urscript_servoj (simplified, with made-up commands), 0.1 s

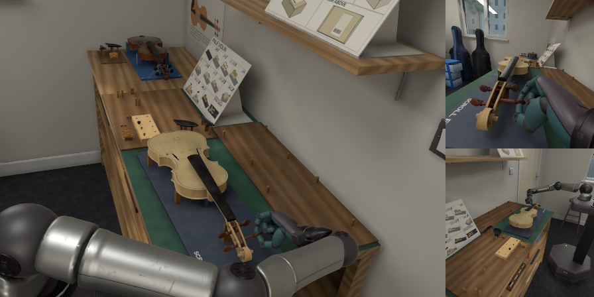R joints 30 98 74 49 -15 88 -72, 568 124 57, -55 40 -73, 12 90 41, 0, tips 17 35 106, 19 53 108, 7 43 68, -10 42 61, -22 40 55. Torso joints 708. Base. Camera 158 -529 775, 35 78 -52, 93 -36 8
servoj([0.5156, 1.7031, 1.2925, 0.8476, -0.2610, 1.5282, -1.2512])
rq_move(255)
set_thumb([0.017, 0.035, 0.106])
set_index([0.019, 0.053, 0.108])
set_middle([0.007, 0.043, 0.068])
set_ring([-0.010, 0.042, 0.061])
set_little([-0.022, 0.040, 0.055])
set_torso([0.708])
set_base([0.000, 0.000, 0.0000])

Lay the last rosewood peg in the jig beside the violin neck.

servoj([0.5327, 1.7356, 1.3148, 0.8503, -0.2325, 1.5334, -1.2786])
set_thumb([0.018, 0.037, 0.105])
set_index([0.020, 0.050, 0.107])
set_middle([0.007, 0.045, 0.067])
set_ring([-0.010, 0.042, 0.059])
set_little([-0.021, 0.041, 0.053])
set_base([0.000, 0.000, -0.0001])
